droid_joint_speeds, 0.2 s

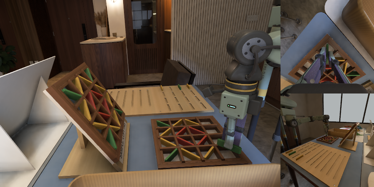R joints -77 98 85 107 80 93 32, 668 182 52, 0 0 -100, 89 45 0, 6. Torso joints 591. Base. Camera 1001 452 354, -28 -88 -38, -94 33 -5

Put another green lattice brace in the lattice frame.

[0.00, -0.02, 0.03, 0.01, 0.03, -0.03, 0.00, 1.00, 0.000, 0.000, 0.000, 0.00]
